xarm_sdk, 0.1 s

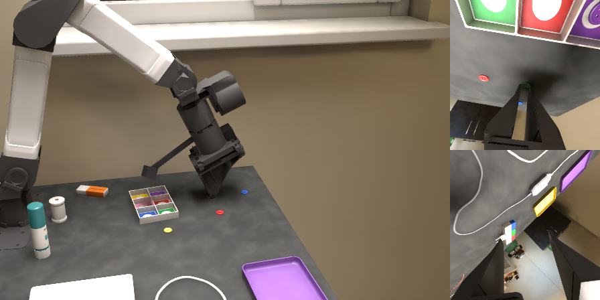R 309 -342 135, 68 35 -64, 9 83 55, 75. L 431 336 14, 41 6 -91, -14 99 0, 14. Camera 326 -575 516, 13 90 -41, 99 -14 1
right.set_servo_cartesian([309.3, -341.5, 135.4, 139.3, 32.0, 149.2])
right.set_gripper_position(850)
left.set_servo_cartesian([431.3, 336.1, 13.6, -180.0, 24.4, -171.7])
left.set_gripper_position(156)

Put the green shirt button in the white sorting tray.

right.set_servo_cartesian([309.3, -341.5, 135.4, 139.4, 32.0, 149.2])
left.set_servo_cartesian([429.3, 336.0, 15.9, -180.0, 23.8, -171.7])
left.set_gripper_position(137)
